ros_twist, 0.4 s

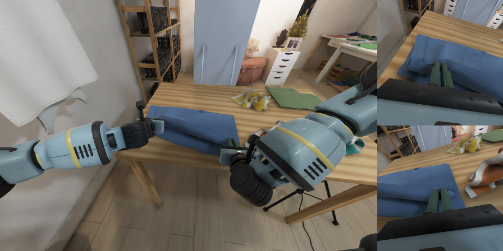R 525 -206 336, 92 -19 -35, -21 -98 -1, 8. L 684 87 336, 86 -20 -47, -23 -97 0, 5. Base. Head -6 43. Camera 226 -8 716, 73 -7 -68, -10 -100 0

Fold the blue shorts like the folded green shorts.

right_twist: {linear: {x: 0.001, y: 0.000, z: 0.001}, angular: {x: 0.00, y: 0.00, z: 0.00}}
right_gripper: {position: 0.066}
left_twist: {linear: {x: 0.001, y: 0.000, z: 0.001}, angular: {x: 0.00, y: 0.00, z: 0.00}}
left_gripper: {position: 0.066}
cmd_vel: {linear: {x: 0.000, y: 0.000}, angular: {z: 0.000}}
head: {pan: 0.00, tilt: 0.00}
